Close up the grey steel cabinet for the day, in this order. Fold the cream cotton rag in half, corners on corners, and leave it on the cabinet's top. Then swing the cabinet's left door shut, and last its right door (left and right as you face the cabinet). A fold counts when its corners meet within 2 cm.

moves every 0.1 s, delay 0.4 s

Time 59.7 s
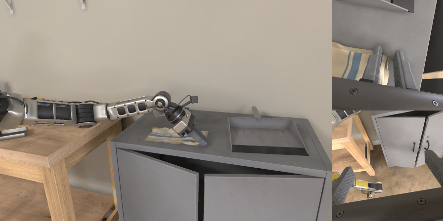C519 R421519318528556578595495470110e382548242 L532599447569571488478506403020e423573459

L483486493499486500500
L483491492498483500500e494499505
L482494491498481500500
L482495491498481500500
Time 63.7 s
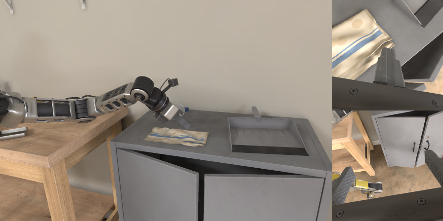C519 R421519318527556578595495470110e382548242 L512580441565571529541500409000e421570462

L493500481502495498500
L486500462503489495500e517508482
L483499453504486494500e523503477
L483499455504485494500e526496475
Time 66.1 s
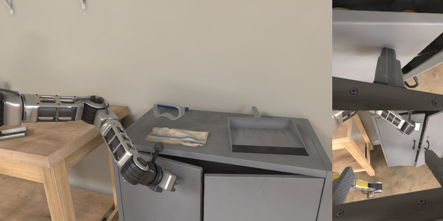C519 R421519318528556578595495470110e382548242 L508623427558558557570500429000e435564448

hold
L500500500
hold
L499500490
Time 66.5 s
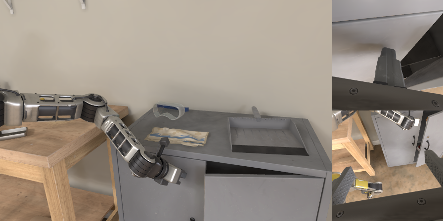C519 R421519318528556578595495470110e382548242 L512623433559558557570500428000e434564451

L496500469
L494500451
L495500446
L505501449e520505461
L520501456501500499500e522499453
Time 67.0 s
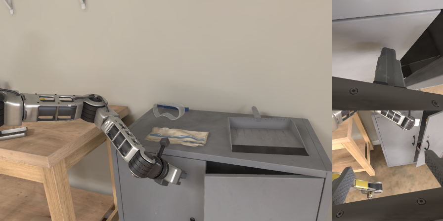C519 R421519318528556578595495470110e382548242 L511623428559558557570500428000e436565448

L534500464502500498500e520495449
L543500475502500498500e516496448
L545500487502500498500e510498452
L538499503e505498468
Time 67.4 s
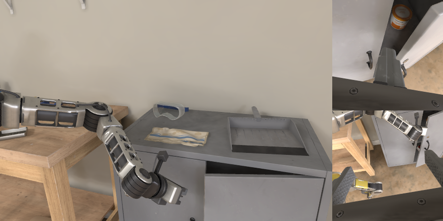C519 R421519318528556578595495470110e382548242 L513623406559557558570500429000e444567431

L528499516501501499500e502499486
L516500526
L508501528
L504500528
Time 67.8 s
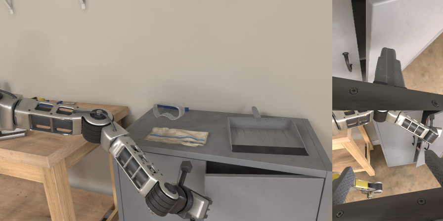C519 R421519318528556578595495470110e382548242 L532623400560553560570500429000e448566411

L504500526
L504500525
L505500525
L504500525
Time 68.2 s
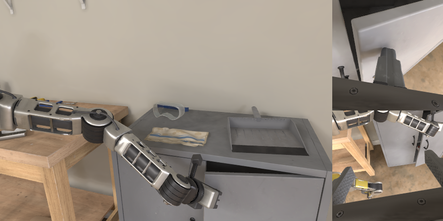C519 R421519318528556578595495470110e382548242 L536623410561553559570500428000e448565415

L504500520
L502500511
hold
hold
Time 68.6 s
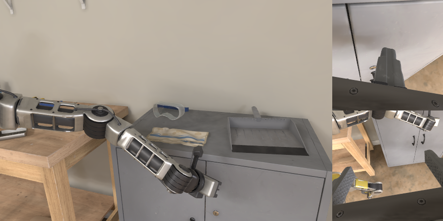C519 R421519318528556578595495470110e382548242 L538623421561553559570500428000e447565421

L486492483
L472483468499500500524
L465476465498501501500
L464474469497503503540
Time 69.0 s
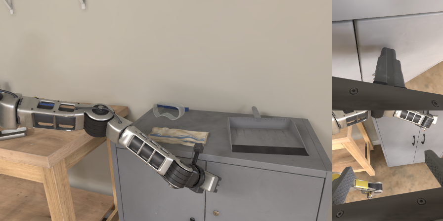C519 R421519318528556578595495470110e382548242 L539623424561553559570500428000e447565422

L463471472496506505540e494478523
L462469475495507507540e492477524
L461468477494508508540e493480520
L464471478494507507517
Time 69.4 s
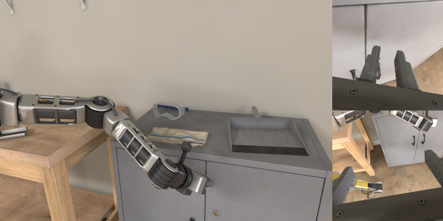C519 R421519318527556578595495470110e382548242 L523612409561557555567500426064e446558430

L478482487497504504500
L492493496499501502500
hold
hold
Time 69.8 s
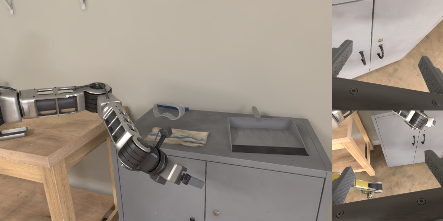C519 R421519318528556578595495470110e382548242 L508601401561566544559500419110e443550439

hold
hold
hold
hold
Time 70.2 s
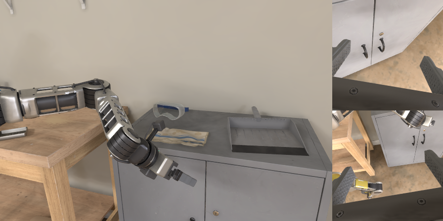C519 R421519318528556578595495470110e382548242 L506599400560567543558500419110e442549440

hold
hold
hold
hold
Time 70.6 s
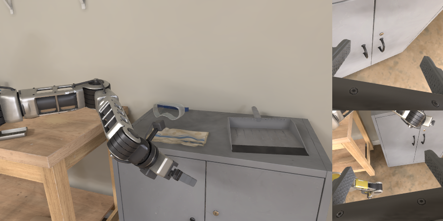C519 R421519318528556578595495470110e382548242 L506599400560567543558500419110e442549440

hold
hold
hold
hold
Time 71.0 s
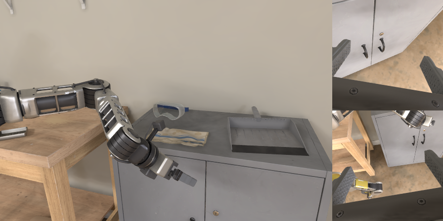C519 R421519318528556578595495470110e382548242 L506599400560567543558500419110e442549440

done
